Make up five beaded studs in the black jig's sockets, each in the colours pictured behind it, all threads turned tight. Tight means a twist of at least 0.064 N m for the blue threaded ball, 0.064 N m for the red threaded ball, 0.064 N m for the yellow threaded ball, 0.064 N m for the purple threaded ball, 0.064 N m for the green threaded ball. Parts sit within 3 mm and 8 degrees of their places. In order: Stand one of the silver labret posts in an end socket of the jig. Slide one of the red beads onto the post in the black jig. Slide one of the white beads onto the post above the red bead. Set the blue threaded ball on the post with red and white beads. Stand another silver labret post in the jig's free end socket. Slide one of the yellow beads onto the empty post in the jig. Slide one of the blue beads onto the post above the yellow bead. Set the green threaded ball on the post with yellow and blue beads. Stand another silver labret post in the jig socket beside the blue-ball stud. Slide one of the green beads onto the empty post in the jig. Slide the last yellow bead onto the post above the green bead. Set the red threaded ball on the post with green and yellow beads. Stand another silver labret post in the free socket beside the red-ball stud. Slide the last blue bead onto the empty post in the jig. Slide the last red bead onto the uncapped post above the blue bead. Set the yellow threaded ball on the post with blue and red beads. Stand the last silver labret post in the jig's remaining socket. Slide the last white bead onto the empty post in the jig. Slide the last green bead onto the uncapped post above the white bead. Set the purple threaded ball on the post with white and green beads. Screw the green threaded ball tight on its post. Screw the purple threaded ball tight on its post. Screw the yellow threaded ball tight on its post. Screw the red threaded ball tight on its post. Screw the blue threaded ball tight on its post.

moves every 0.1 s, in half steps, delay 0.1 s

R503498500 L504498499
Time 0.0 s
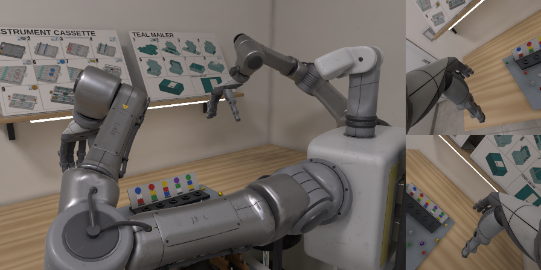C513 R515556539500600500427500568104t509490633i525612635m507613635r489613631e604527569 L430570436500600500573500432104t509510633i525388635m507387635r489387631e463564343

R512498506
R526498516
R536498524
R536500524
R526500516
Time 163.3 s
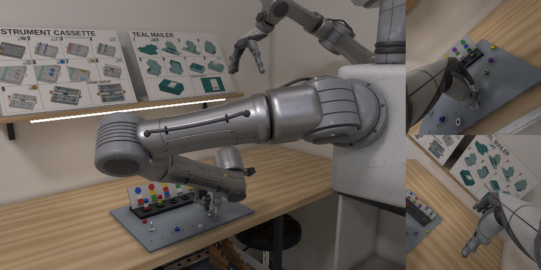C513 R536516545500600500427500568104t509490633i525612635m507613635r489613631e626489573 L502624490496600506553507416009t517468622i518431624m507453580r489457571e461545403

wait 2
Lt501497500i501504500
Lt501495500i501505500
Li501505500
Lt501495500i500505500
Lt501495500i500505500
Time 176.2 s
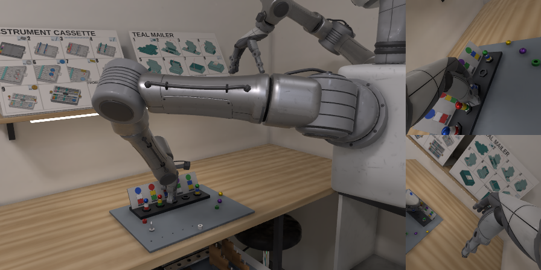C513 R537516545500600500427500568104t509490633i525612635m507613635r489613631e626489573 L471621510500600502493502400002t518461623i518433624m507452570r489455563e461520413

Lt500503500i500497500
Lt499508500i499494500m500501503r500501502
Lt499509500i499494500m500501506r500501505
Li499497500m500500507r500501506
Lt500502500i500501500m500500506r500500505
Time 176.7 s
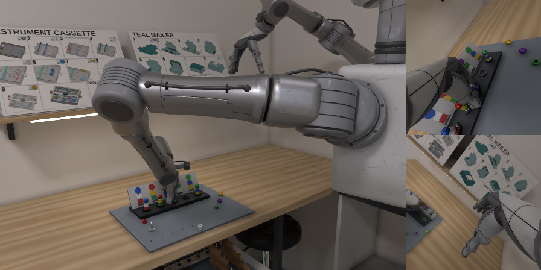C513 R536516545500600500427500568104t509490633i525612635m507613635r489613631e626489573 L471622510500600502493502400012t517469622i518427623m507453574r489456566e461520413

Lt500499500i500503500m500500504r500500504
L500492497500502500500m500500503
L498472494500510500500i500502500
L494450485498520501500
L478442462498532501500
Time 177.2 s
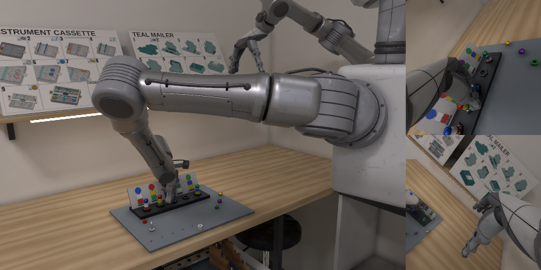C513 R536516545500600500427500568104t509490633i525612635m507613635r489613631e626489573 L470619509500600502490502401011t516469622i518429624m507453580r489456571e462517413

L460448435500542500500
L448466419500546500500e514442500
L444486413499548498500e501486484
L444510410496548498500e490526475
L448524415497544500500e484550470
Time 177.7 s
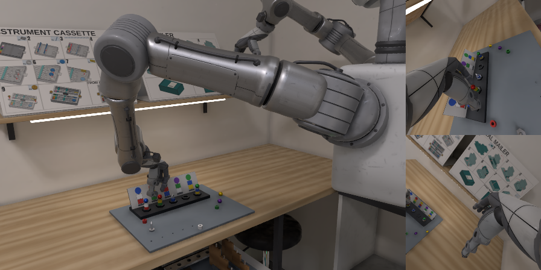C513 R537516545500600500427500568104t509490633i525612635m507613635r489613631e626489573 L460609494500600503455503411011t516469622i518430624m507453580r489456571e465499411

L463534440497536500500e486556483
L481536467497524500500e488554501
L496524488497512500500e494534509
L500508497
hold
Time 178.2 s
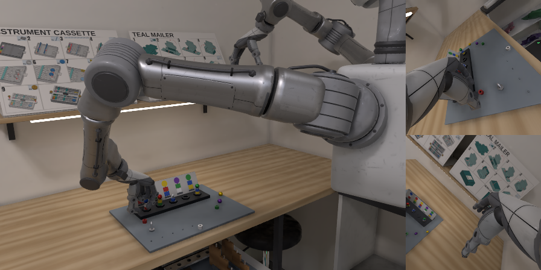C513 R536516545500600500427500568104t509490633i525612635m507613635r489613631e626489573 L451617481501600502432502427011t517469622i518430624m507453580r489456571e462510406

L503498498
L503500498
L502510499e497520502
L502522499e494536502
L502530499e493546497
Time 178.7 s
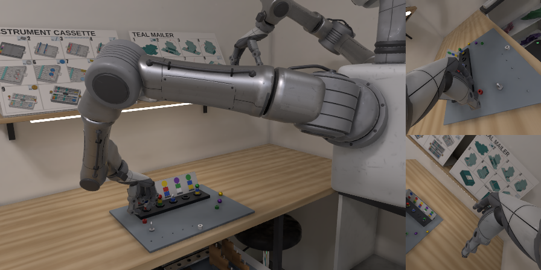C513 R536516545500600500427500568104t509490633i525612635m507613635r489613631e626489573 L452618481501600501432502427011t516469622i518430624m507453580r489456571e462512406

L502532499e494544499
L502526499e496538498
L503520500e497532500
L503512498e497528500
L503506498e498520501
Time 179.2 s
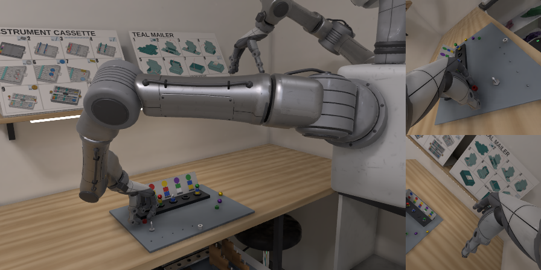C513 R536516545500600500427500568104t509490633i525612635m507613635r489613631e626489573 L451625481501600501432502427011t516469622i518430624m507453580r489456571e460521404

hold
hold
hold
Lt500498500i500501500
Lt501495500i501504500
hold
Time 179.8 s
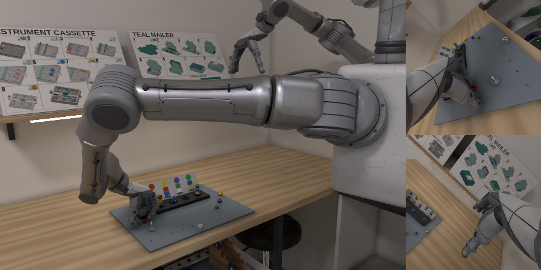C513 R536516545500600500427500568104t509490633i525612635m507613635r489613631e626489573 L451626481501600501432502427011t517468622i518430623m507453580r489456571e460522403

Lt501495500
Lt501495500i500505500
Lt501495500
Lt501495500
L500502497t500499500i500501500
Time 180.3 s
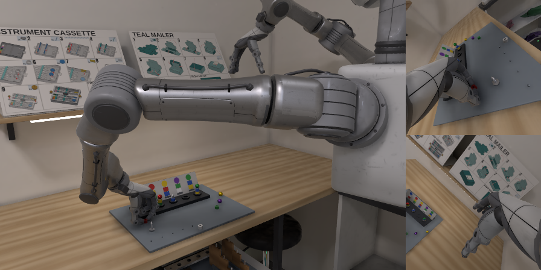C513 R537516545500600500427500568104t509490633i525612635m507613635r489613631e626489573 L452626481501600501432502427001t518460622i518433624m507453580r489456571e460522403

Lt500498499i501503499m500500499r500500499
Lt500496498i501505498m500500496r500500497
L500498497t500496498
L503474500500492500500m500500496r500500497
L509448509500480500500t500496499i501505498m500500497r500500497
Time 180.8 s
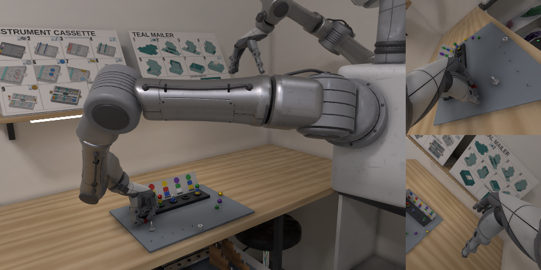C513 R536516545500600500427500568104t509490633i525612635m507613635r489613631e626489573 L452626481501600501433502426000t518459622i519434623m507453576r489456568e460522403

L523434530500468500500t500496499m500500497r500500497
L540438553500458500500t500496499m500500497r500500497
L550458572500454500500t500496499m500500497r500499497
L556478583500452500500
L557494585500452500500t500496499m500499498r500499498
